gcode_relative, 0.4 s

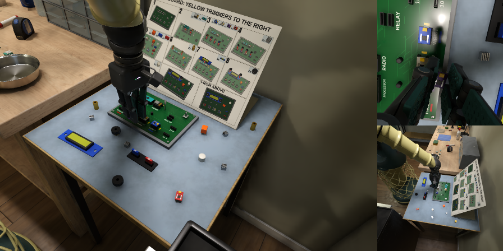R 697 -139 63, 0 -2 -100, -99 -15 0, 15. Base. Camera 474 -584 494, 50 52 -70, 77 -63 9

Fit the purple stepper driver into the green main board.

G91 G1 X14.3 Y30.6 Z-10.9 A0.0 B0.2 C7.5 S6.4
